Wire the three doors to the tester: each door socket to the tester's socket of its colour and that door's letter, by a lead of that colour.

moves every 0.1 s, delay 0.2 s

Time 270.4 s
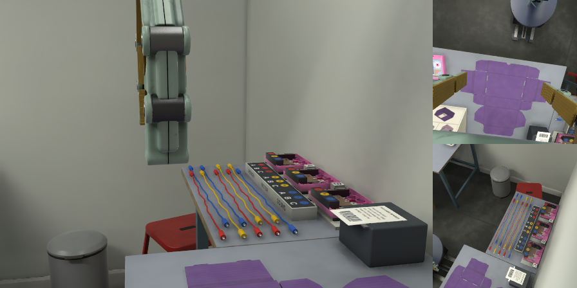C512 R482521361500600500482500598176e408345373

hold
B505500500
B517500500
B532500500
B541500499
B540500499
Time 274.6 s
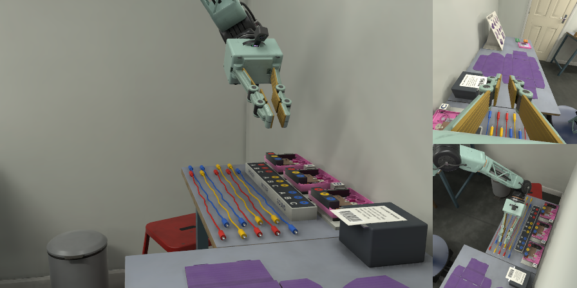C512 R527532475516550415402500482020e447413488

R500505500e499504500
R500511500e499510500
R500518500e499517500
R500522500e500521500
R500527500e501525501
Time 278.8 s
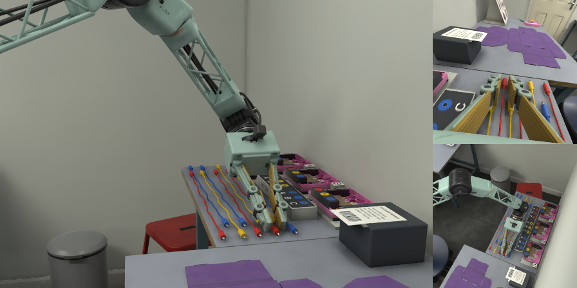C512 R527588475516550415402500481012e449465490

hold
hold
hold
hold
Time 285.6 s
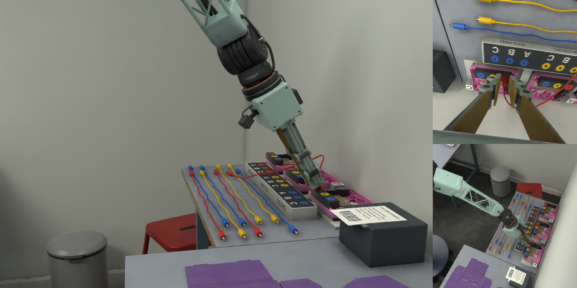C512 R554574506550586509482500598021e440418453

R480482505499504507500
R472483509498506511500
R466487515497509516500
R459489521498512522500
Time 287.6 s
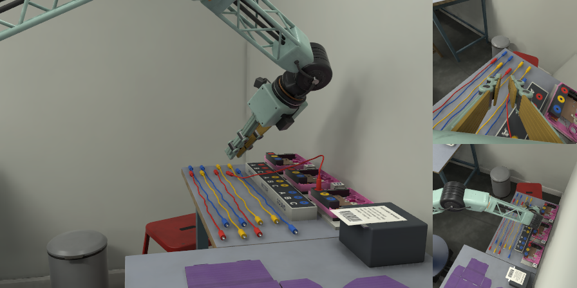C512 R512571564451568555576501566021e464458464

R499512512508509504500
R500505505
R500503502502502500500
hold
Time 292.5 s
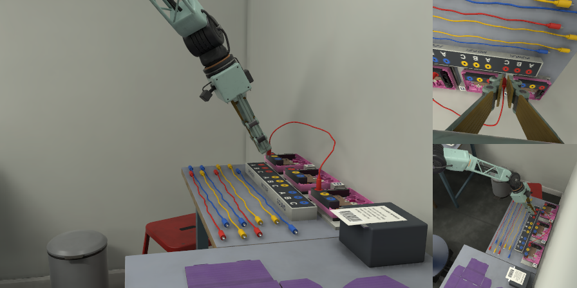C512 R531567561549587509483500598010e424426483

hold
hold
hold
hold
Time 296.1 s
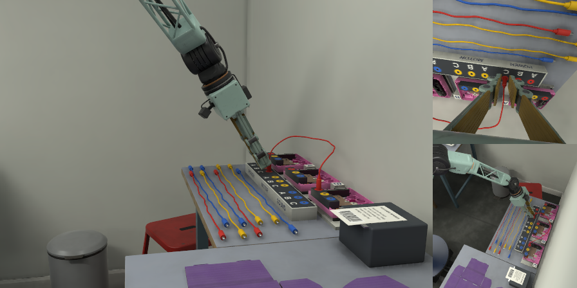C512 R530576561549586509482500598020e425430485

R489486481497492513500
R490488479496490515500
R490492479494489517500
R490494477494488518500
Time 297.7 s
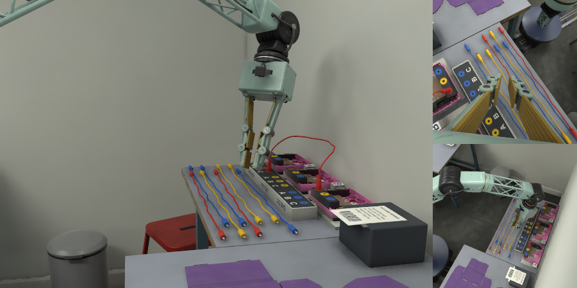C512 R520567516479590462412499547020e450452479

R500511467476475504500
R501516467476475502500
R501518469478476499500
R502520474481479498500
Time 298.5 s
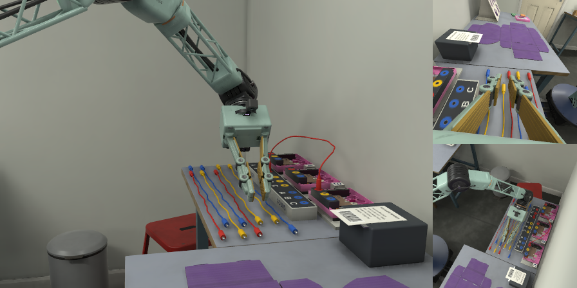C512 R521578491511554417401500487020e443462494

hold
hold
R499506500
R499512500
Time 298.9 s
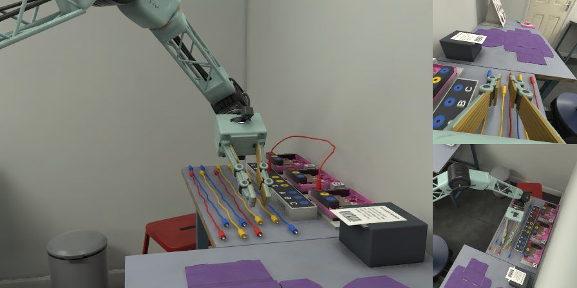C512 R521579489516550415402500482020e442463496

R498518500
R498518500
R499515500
R500510500
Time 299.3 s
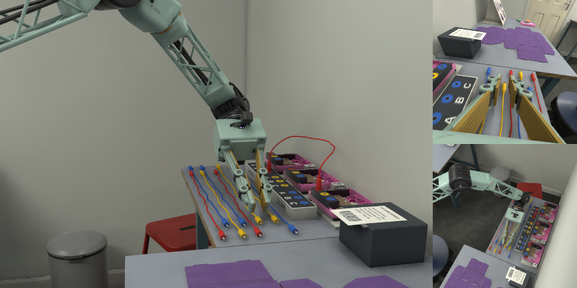C512 R520583489515550415402500482020e443465496

R500505500
hold
R500502500501500500480
hold
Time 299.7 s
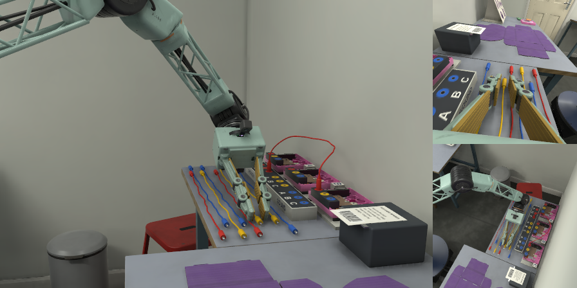C512 R520587489515550415402500482020e444469497

hold
hold
hold
hold
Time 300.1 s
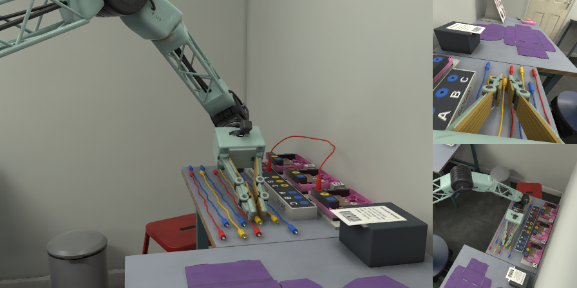C512 R520587489515550415402499482011e444468497

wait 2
R501498500
R501492501501501499500
R501483503504503500500
R500475504508506501500
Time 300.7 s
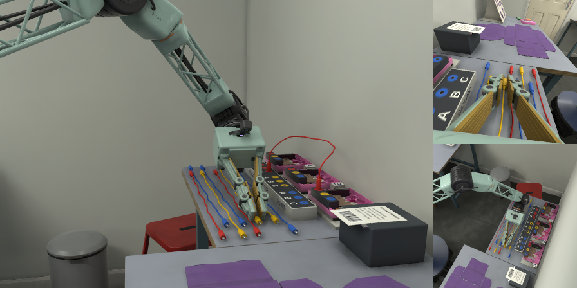C512 R520587489515550415402499482010e444468497

R499469505514512502500
R498466506520517502500
R497465507524520501500
R496466508527523500500
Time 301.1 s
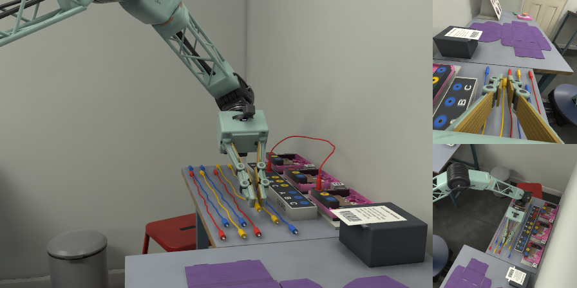C512 R519578491509558419401501490010e444460492

R497470509528524498500
R498474511528525496500
R499479514526525493500
R501483516525525491500
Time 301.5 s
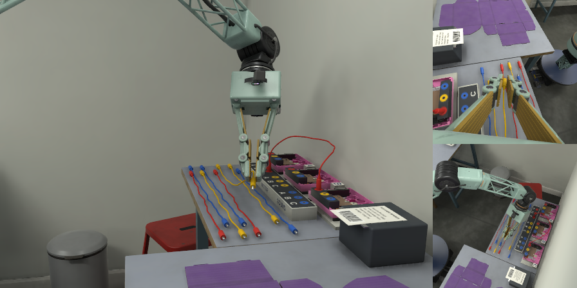C512 R518565494490582443402502520010e445441476

R501487518524526489500
R502488520523526488500
R502489522522526485500
R501490523520526483500
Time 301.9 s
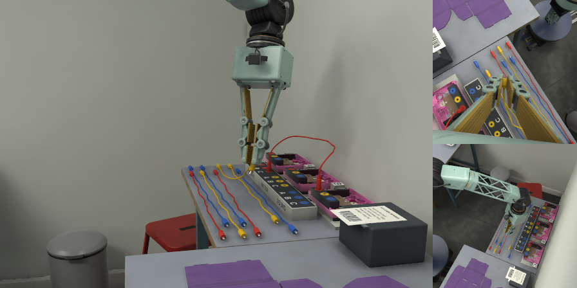C512 R518558500488597477415502553010e441424460

R501490523518526481500
R504492524515524481500
R509497524512521482500
R514501523509518484500
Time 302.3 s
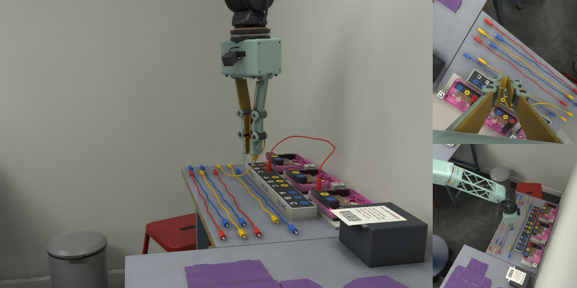C512 R519555509507600504441501581010e429408451

R518505522507515486500
R520509521505513487500
R523515520504511488500
R523519520503510488500
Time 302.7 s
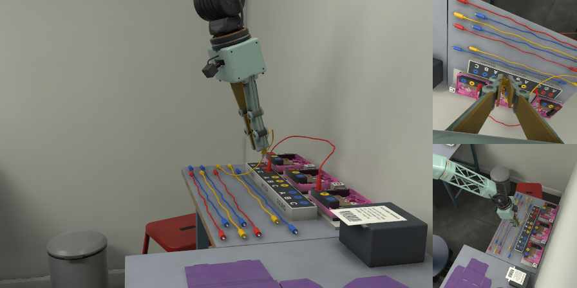C512 R524554518530595512465500594010e422404452

R521524517503509490500
R518528514502507491500
R512526509
R505519504
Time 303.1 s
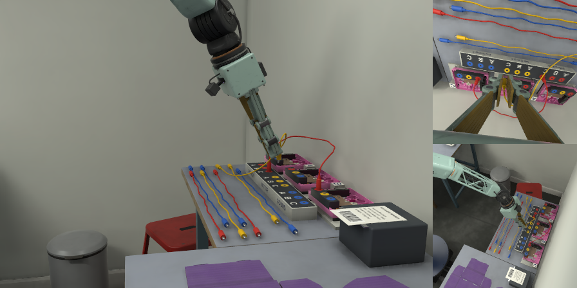C512 R533562526544589510479500598010e425411461

R501509500
R500505500
hold
hold
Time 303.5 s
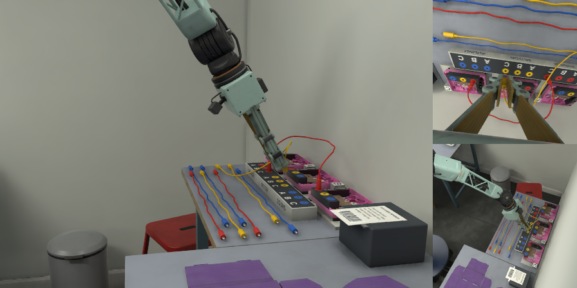C512 R537570528549587509482500598010e428416465

hold
hold
R500504500
R500509500500501499500
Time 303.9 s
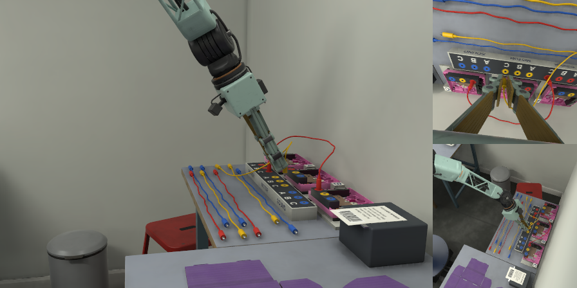C512 R537570528549587509482500598010e429416465

R501513500
R501514500
R500512499
R500511500
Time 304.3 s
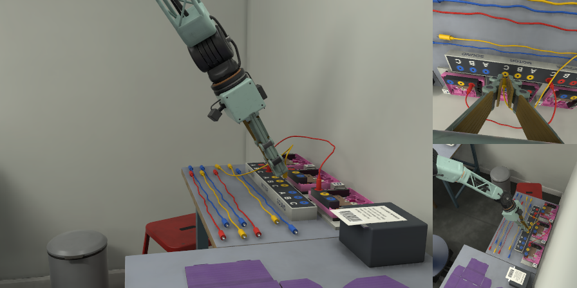C512 R537574528550586509483500598010e430418466

R500510500
R500510499
R500510500
R500510500
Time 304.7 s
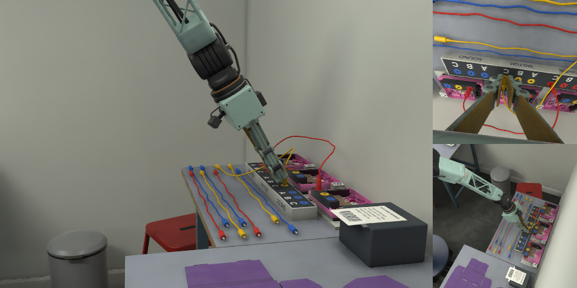C512 R537578528550586509483500598010e431420468

R500509500
hold
hold
hold
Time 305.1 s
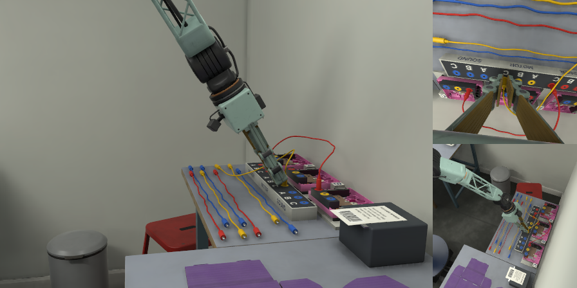C512 R537579528551585509483500599010e431421468

hold
R500502499
R500499499
R500498499
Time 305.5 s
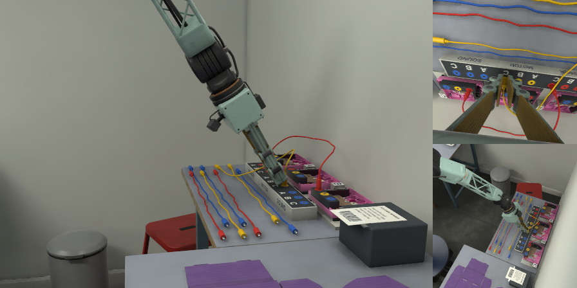C512 R537579528551585509483500599010e431421468

hold
hold
R500498500500500500515
R500498500500500501510
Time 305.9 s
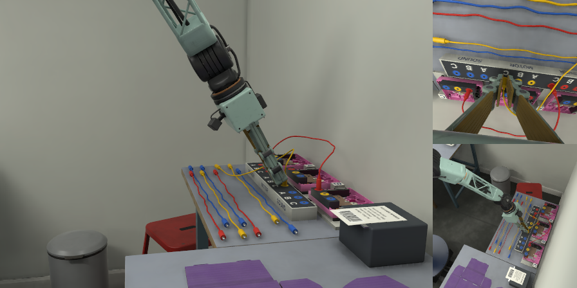C512 R537579528550586509483500598010e432421468

hold
hold
R499499500
R497495499
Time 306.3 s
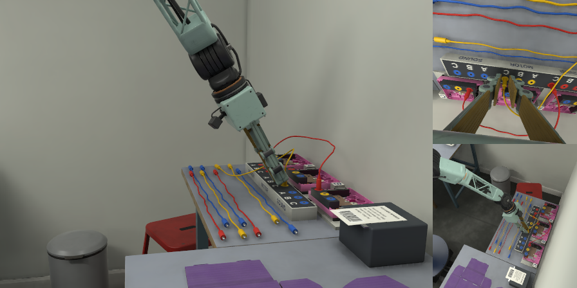C512 R537578528549587509483500598021e432421468

R493490500500501501500
R489484502499502503500
R486483505498504506500
R484484509498506509500
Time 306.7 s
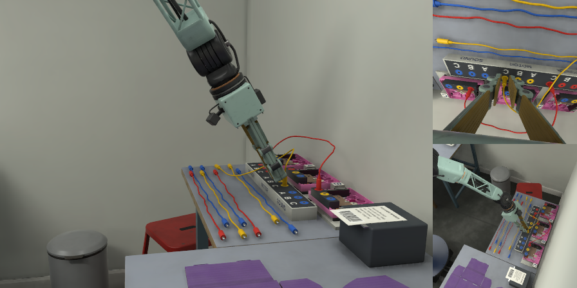C512 R535575528549587509483500599021e430419467

R482487512498507512500
R480489516499509515500
R478491520499512520500
R476493525500514524500
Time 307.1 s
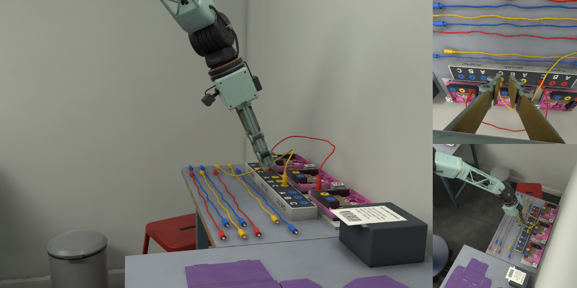C512 R528569532538592503492500600021e427417468

R476494530501516527500
R477495533503518528500
R480499537506520528500
R482502538508522527500
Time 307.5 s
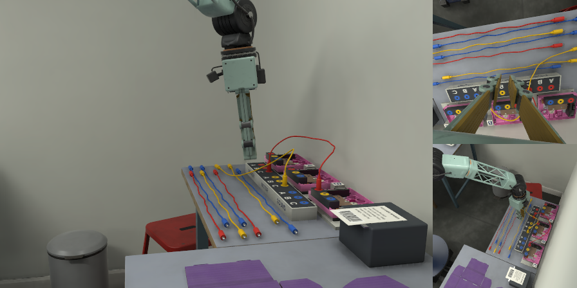C512 R519565542508600498514501599021e432425473

R485504540510523525500
R487506540511523524500
R487507539514523523500
R487507538516524522500
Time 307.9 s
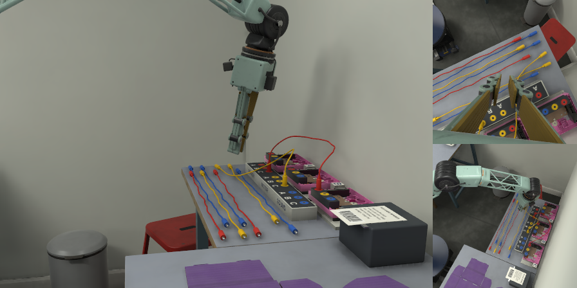C512 R512565558476596511543501590021e445443478

R486506537518524521500
R487508536520524519500
R487512536521524517500
R488515534521524515500
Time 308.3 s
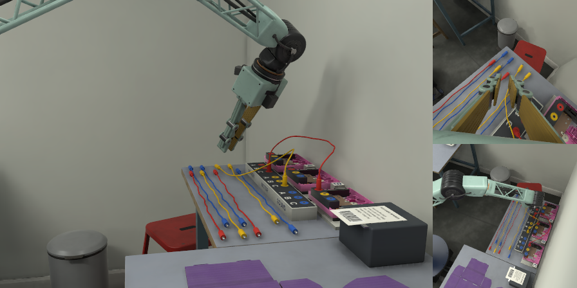C512 R506568574458582539570502572021e453453476

R491519531520523512500
R493521527518520509500
R496518520513515506500
R498514513509510504500
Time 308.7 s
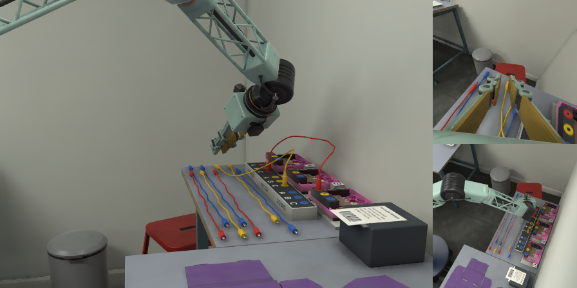C512 R502574588462560570588501547021e456454473

R499506506505506502500
hold
R499500500
hold
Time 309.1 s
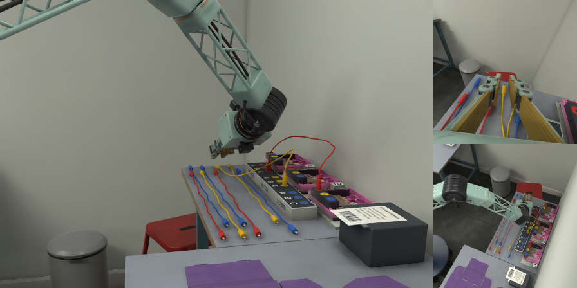C512 R501579592469550581593501536021e457456474

hold
hold
R501506500500500499500
R501513501
R501519501
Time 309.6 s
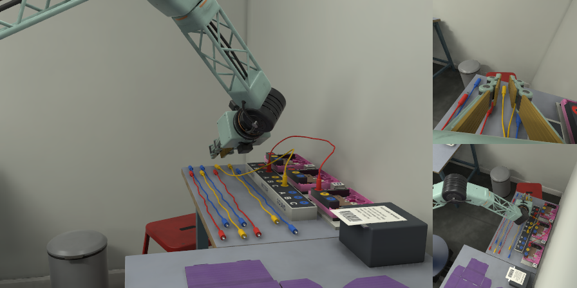C512 R501579592469550581593501536021e457456474

R501519501
R501515500
R500510500
hold
